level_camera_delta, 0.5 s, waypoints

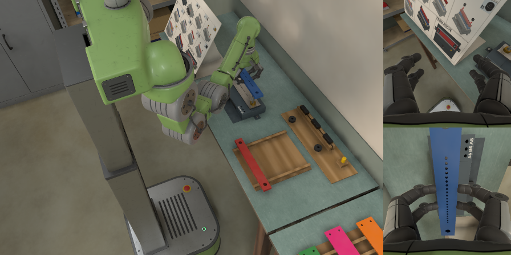R 142 1034 1064, 0 100 -1, -93 0 -36, 30, tips 19 -23 130, 18 23 129, -18 23 129, -18 -23 129. L -127 1044 1160, 25 62 75, 95 0 -32, 101, tips 18 59 146, 18 -58 147, -18 -58 146, -18 59 147. Base. Camera 1999, -6 78 62, 100 8 0

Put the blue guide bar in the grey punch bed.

R491507519501500500485t499511494i500481491m500481491r500519491 L500500500500500500501t500500500i500500500r500500500
